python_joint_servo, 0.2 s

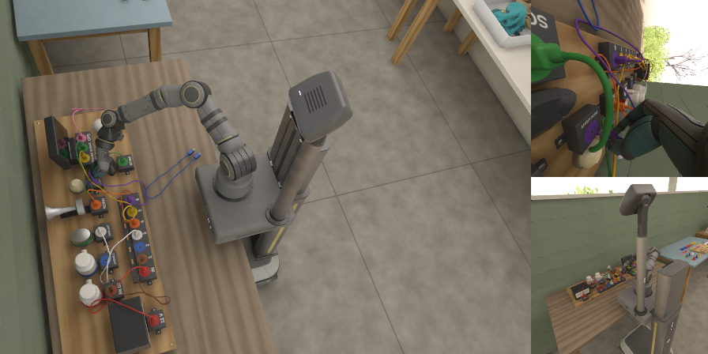R joints 76 65 55 87 9 48 -159, 532 -171 84, 69 6 -73, -7 100 1, 4, tips 13 28 104, 13 50 105, 6 38 53. Torso joints 578. Base. Camera 423 656 1556, -30 -40 -87, -93 32 17
arm.servo_j([1.324, 1.142, 0.953, 1.519, 0.159, 0.835, -2.767])
arm.gripper.move(0.004)
arm.move_thumb(0.013, 0.028, 0.104)
arm.move_index(0.013, 0.050, 0.105)
arm.move_middle(0.006, 0.038, 0.053)
torso.move(0.578)
base.move(0.000, 0.000, 0.000)

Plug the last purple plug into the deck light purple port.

arm.servo_j([1.324, 1.143, 0.953, 1.520, 0.159, 0.832, -2.768])
arm.gripper.move(0.000)
arm.move_thumb(0.015, 0.044, 0.099)
arm.move_index(0.015, 0.034, 0.099)
